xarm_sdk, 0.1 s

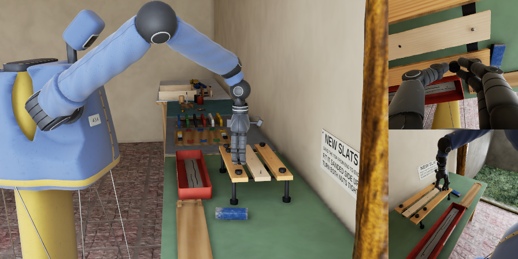R 731 -22 160, -1 1 -100, 1 -100 -1, 16, tips 0 -20 176, 15 19 177, -15 18 178. Base. Camera 925 -1608 650, -22 95 -23, 97 22 -3
arm.set_servo_cartesian([730.7, -22.4, 159.9, -179.5, 0.4, 0.3])
arm.set_gripper_position(90)
arm.move_thumb(0.0, -20.1, 175.5)
arm.move_index(15.2, 18.7, 177.4)
arm.move_middle(-15.2, 18.4, 177.5)
base.move(0.0, 0.0, 0.0)

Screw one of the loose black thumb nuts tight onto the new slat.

arm.set_servo_cartesian([757.0, -34.4, 160.4, -179.5, -0.1, 19.8])
arm.set_gripper_position(10)
arm.move_thumb(0.0, -7.9, 170.6)
arm.move_index(15.2, 8.8, 174.0)
arm.move_middle(-15.2, 7.4, 173.6)
